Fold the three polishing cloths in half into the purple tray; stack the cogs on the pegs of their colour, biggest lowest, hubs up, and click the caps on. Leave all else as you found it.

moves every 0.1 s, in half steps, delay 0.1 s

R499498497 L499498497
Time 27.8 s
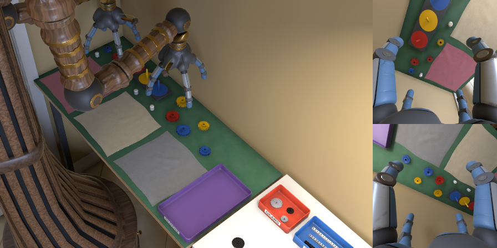C549 R500819579500600500460500591195t500390679i609500679m500609679r391500679e434751498 L434832650500600500540500408195t500610679i610500679m500390679r390500679e357748581

hold
Le493500510
R498500499
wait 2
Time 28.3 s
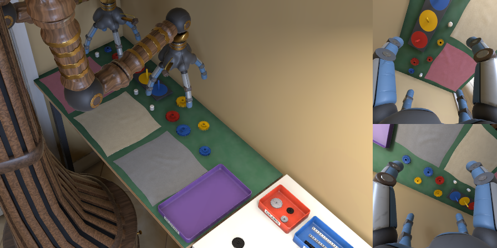C549 R500819579500600500460500591195t500390679i609500679m500609679r391500679e434751498 L434832649500600500540500408195t500610679i610500679m500390679r390500679e356748582

hold
B498497500
B492489500
B484477500
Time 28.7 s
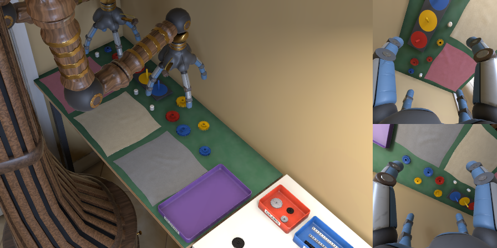C549 R500819579500600499460500591195t500390679i609500679m500609679r391500679e434751498 L434832649500600500540500408195t500610679i610500679m500390679r390500679e356748581

B477465500
B472457501
B469454501
B470456500
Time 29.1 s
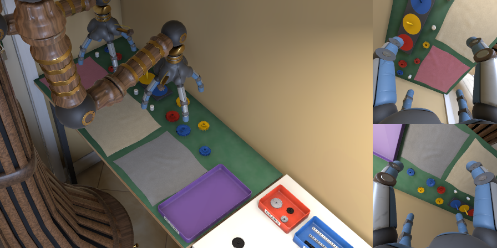C549 R496819559500600500459500591195t500390679i609500679m500609679r391500679e431751481 L430832629500600500540500409195t500610679i610500679m500390679r390500679e352748564

B474462500
L501504512 B481472500
B490485500
hold
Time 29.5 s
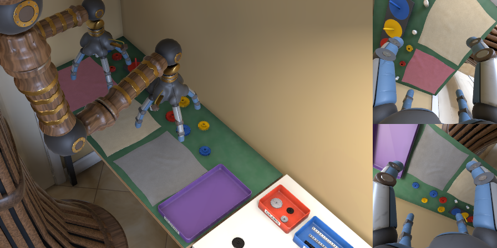C549 R493819540500600501459499591195t500390679i609500679m500609679r391500679e428751461 L427831610500600501540501408195t500610679i610500679m500390679r390500679e349748545

hold
hold
hold
hold
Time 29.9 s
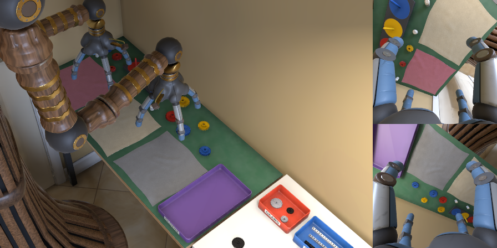C549 R493819542500600500459500591195t500390679i609500679m500609679r391500679e428751461 L427833612500600500540500409195t500610679i610500679m500390679r390500679e349748544

hold
hold
hold
hold
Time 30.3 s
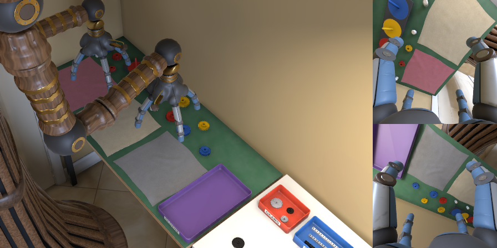C549 R493819540500600500459500591195t500390679i609500679m500609679r391500679e427751460 L427832611500600500540500408195t500610679i610500679m500390679r390500679e349748543

hold
Li502500500r498500499
Li510500496r490500496
Li517500492r483500492
